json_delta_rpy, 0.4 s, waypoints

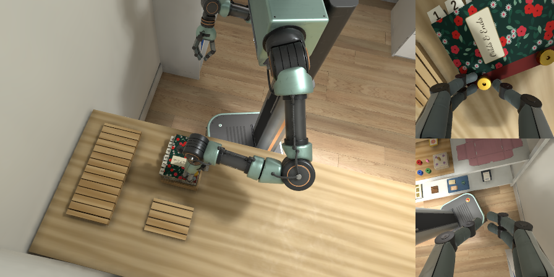R 276 -149 83, 12 38 -92, 91 -42 -6, 8, tips 0 -13 146, 12 12 146, -12 12 147. L 341 402 84, 0 0 -100, -71 -71 0, 26, tips 0 22 146, 12 -21 147, -12 -21 147. Base. Camera 380 802 1245, -8 -42 -90, -100 7 5

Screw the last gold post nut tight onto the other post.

{"right": {"position": {"x": -0.1, "y": -0.1, "z": 0.0}, "rotation": {"roll": 0.0, "pitch": 0.1, "yaw": 0.0}, "thumb": {"thumb_x": 0.0, "thumb_y": 0.5, "thumb_z": -0.4}, "index": {"index_x": 0.0, "index_y": 0.1, "index_z": 0.0}, "middle": {"middle_x": 0.0, "middle_y": 0.1, "middle_z": 0.0}}, "left": {"position": {"x": 0.7, "y": -0.5, "z": 0.0}, "rotation": {"roll": 0.3, "pitch": -0.3, "yaw": 53.0}, "thumb": {"thumb_x": 0.0, "thumb_y": 0.1, "thumb_z": 0.0}, "index": {"index_x": 0.0, "index_y": 0.2, "index_z": -0.1}, "middle": {"middle_x": 0.0, "middle_y": -0.1, "middle_z": -0.1}}, "base": {"forward": 0.0, "left": -0.1, "turn_left": 0.0}}
